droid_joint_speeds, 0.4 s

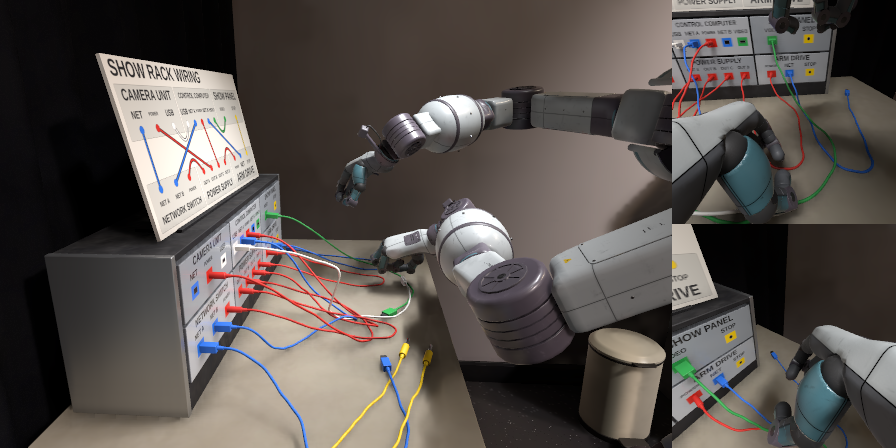R joints 128 69 -105 112 45 -77 129, 783 -446 1001, 44 17 -88, 36 -93 0, 21, tips 24 29 133, 25 87 135, 9 54 92. L joints 89 -3 -89 93 10 -81 118, 647 -391 831, 20 -47 -86, -97 -21 -11, 6, tips 25 -39 131, 27 -76 133, 9 -54 91. Torso joints 422. Base. Camera 691 763 1275, 9 -96 -26, -100 -9 -1

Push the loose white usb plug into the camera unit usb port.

[0.00, 0.00, 0.00, 0.00, 0.00, 0.00, 0.00, 0.82, 0.000, 0.000, 0.000, 0.000, 0.000, 0.000, 0.000, 0.000, 0.000, -0.02, -0.10, -0.11, -0.26, -0.24, 0.27, 0.08, 0.90, -0.001, 0.000, 0.000, 0.000, -0.001, 0.000, 0.000, 0.002, -0.001, -0.001, 0.000, 0.000, 0.000]
